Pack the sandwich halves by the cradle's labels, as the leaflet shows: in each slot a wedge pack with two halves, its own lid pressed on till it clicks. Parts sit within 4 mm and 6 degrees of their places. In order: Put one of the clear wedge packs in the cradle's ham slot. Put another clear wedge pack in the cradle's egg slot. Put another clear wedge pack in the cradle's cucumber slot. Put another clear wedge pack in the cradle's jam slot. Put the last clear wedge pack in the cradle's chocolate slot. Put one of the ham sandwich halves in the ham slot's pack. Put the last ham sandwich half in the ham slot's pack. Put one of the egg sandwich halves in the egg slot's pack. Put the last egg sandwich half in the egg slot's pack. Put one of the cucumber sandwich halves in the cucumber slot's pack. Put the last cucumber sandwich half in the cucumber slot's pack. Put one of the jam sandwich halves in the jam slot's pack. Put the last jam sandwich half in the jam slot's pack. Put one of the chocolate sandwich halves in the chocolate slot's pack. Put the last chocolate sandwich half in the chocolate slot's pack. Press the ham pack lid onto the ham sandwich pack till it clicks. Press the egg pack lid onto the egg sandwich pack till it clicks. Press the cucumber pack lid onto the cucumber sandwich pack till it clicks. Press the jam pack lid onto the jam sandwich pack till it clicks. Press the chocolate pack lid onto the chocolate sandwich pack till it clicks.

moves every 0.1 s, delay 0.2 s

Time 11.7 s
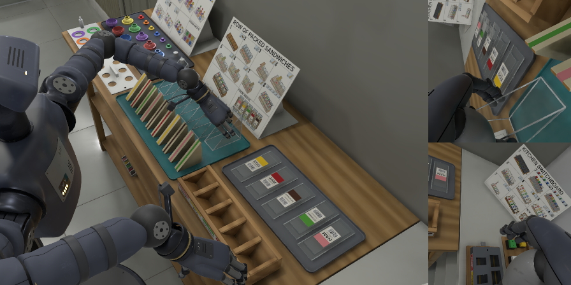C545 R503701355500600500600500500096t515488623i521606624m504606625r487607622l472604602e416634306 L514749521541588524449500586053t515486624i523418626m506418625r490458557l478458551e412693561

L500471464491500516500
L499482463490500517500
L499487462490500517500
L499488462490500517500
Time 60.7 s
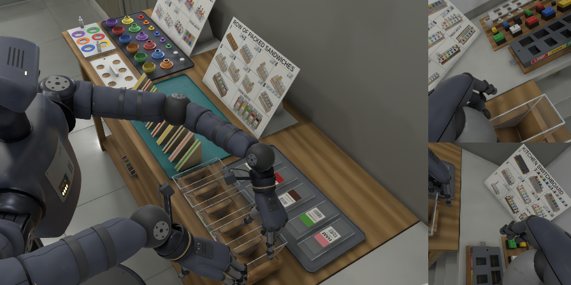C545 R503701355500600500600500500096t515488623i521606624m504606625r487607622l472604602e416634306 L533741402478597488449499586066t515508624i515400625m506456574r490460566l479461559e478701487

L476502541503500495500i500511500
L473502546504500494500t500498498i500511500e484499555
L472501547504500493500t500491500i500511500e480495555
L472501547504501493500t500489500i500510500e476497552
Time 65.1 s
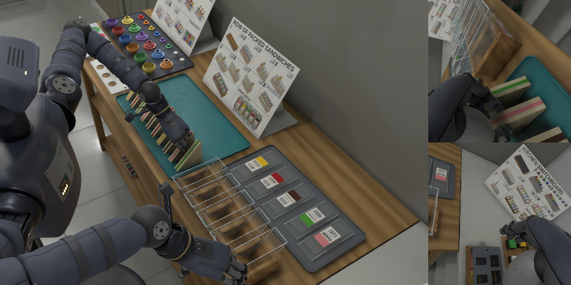C545 R503701355500600500600500500096t515488623i521606624m504606625r487607622l472604602e416634306 L476763508529594517450500586007t516468624i515437625m506457569r490460561l479460555e392684562

hold
L498495499t501491498m500500497r500499498l500499498
L496488498
L492476495
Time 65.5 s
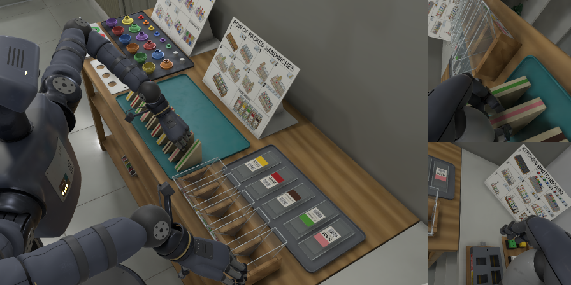C545 R503701355500600500600500500096t515488623i521606624m504606625r487607622l472604602e416634306 L476762508529594517450500586006t515468624i516437625m506456566r490460558l479460553e392683562

L488464492t501491497i502510497m500499498r499499499l500499499
L489456486498500503500
L493455480496500507500
L501463475493500511500i501510497m500499499r500499499
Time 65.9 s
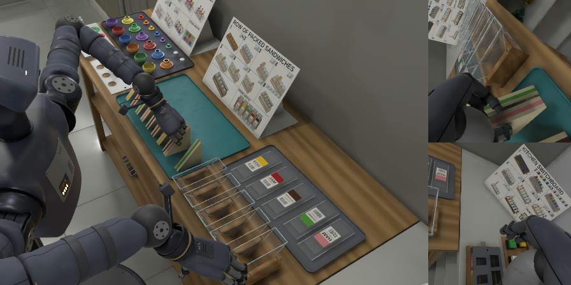C545 R503701355500600500600500500096t515488623i521606624m504606625r487607622l472604602e417634306 L472748504528595516449500586006t515468624i516437625m507456563r490459557l478458551e385680561

L511476473491500514500
L517485472491500516500
L519489472491501516500
L518491472490500516500
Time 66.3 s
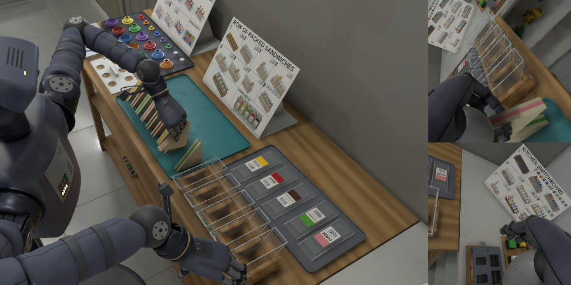C545 R503701355500600500600500500096t515488623i521606624m504606625r487607622l472604602e416634306 L474736493509599505450500586006t515468624i516438625m507455562r490458556l478458551e398685562

L518491472490500516500e547514493
L518491473491500515500e545509490
L519492473491500515500e542509488
L518493473491500515500
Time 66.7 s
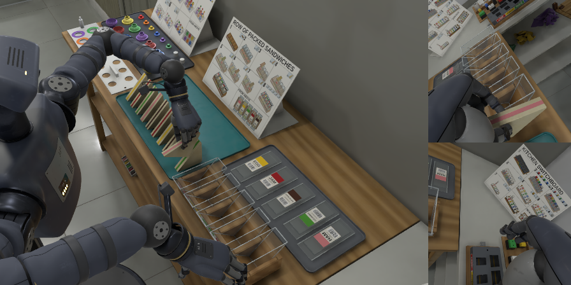C545 R503701355500600500600500500096t515488623i521606624m504606625r487607622l472604602e416634306 L481732480486599491450500587006t515468624i516438625m507455562r490458556l478458551e419691559

L517494474491500515500
L513500480493500511500
L507508489496500506500
L503509496498499502500
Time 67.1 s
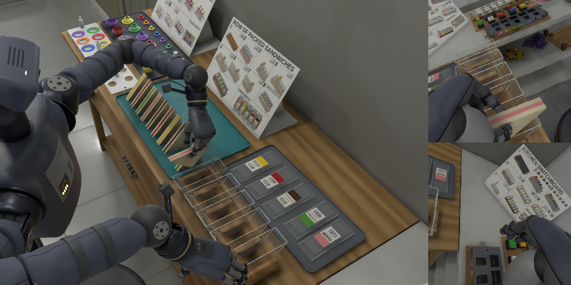C545 R503701355500600500600500500096t515488623i521606624m504606625r487607622l472604602e416634306 L487730469465592480450500587006t515468624i516438625m507455562r490458556l478458551e434696553

L501504499
L499501500500500500500
hold
hold
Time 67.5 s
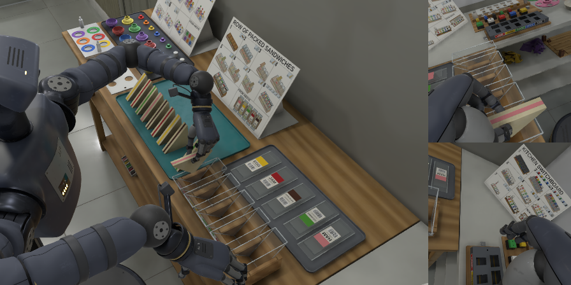C545 R503701355500600500600500500096t515488623i521606624m504606625r487607622l472604602e416634306 L488733468464590478450501586006t515468624i516438625m507455562r490458556l478458551e436697552

L499503500
L498509501
L498515501
L499519501
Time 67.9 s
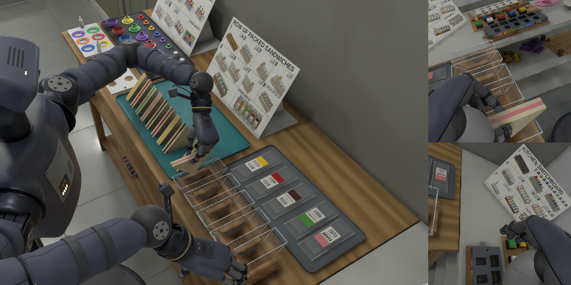C545 R503701355500600500600500500096t515488623i521606624m504606625r487607622l472604602e416634306 L488735468463590478450500587006t515468624i516438625m507455562r490458556l478458551e435698552

L499522501
L499524501i501509498r500499499
L499522501t500496499i500504499
L499519501t500501500i500500499r500501500
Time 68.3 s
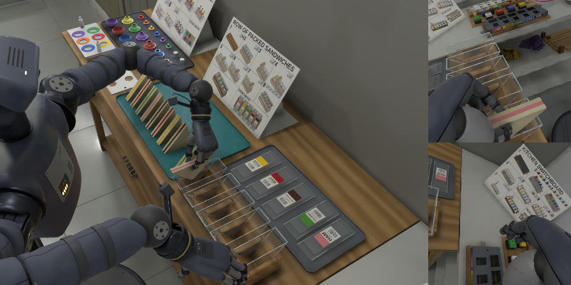C545 R503701355500600500600500500096t515488623i521606624m504606625r487607622l472604602e416634306 L487744468463590478450501587006t515468624i516438625m507455562r490458556l478458551e434701552

L500512501t500502500i500499500r500501500
L500505501t500503500i500497500
L500501500t500503500i500496500
Lt500506500i500495500m500501503r500501502l500501502
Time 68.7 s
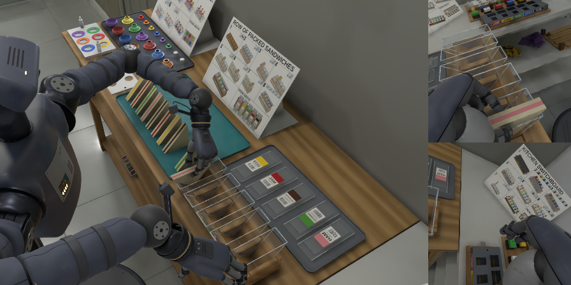C545 R503701355500600500600500500096t515488623i521606624m504606625r487607622l472604602e416634306 L487749469463590478450501587010t515470624i515435625m507455562r490458556l478458551e434702552

Lt500507500m500502507r500501506l501503503
Lt500506501m500502507l501502505
Lt500502501i500499501m500501507l500500504
Lm500500505r500500502l500500502
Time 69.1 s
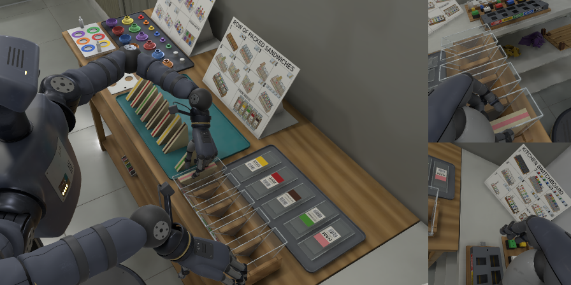C545 R503701355500600500600500500096t515488623i521606624m504606625r487607622l472604602e416634306 L487749469464591478450501586018t515477624i515430625m507457568r490459561l479461555e434702552

Lt500499500i500499500m500500502r500500502l500501502
L500495501501500499500m500499502r500500502l501501503
L499488502r500500502l500500502
L493484512502499497500t500501500i500499500r500500502
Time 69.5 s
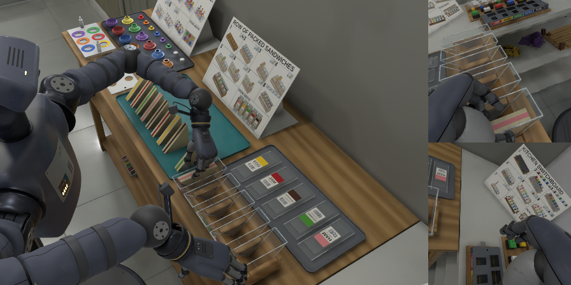C545 R503701355500600500600500500096t515488623i521606624m504606625r487607622l472604602e416634306 L487749469464591479450500587019t515477625i515429625m507457573r490459564l479461558e434702552

L485484526504500493500l500500501
L479489538506500490500
L475496544507500488500
L474501546507500488500
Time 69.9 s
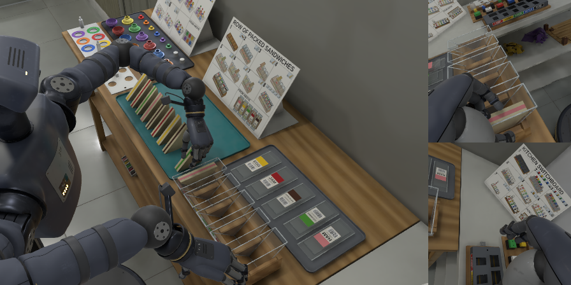C545 R503701355500600500600500500096t515488623i521606624m504606625r487607622l472604602e416634306 L482743479473595484449500586020t515478625i515428625m507456574r490459566l478461560e423696557

L474501546507500488500
L475501546508500488500
L475501546508501488500e443473500
L474502546507501488500e444476494
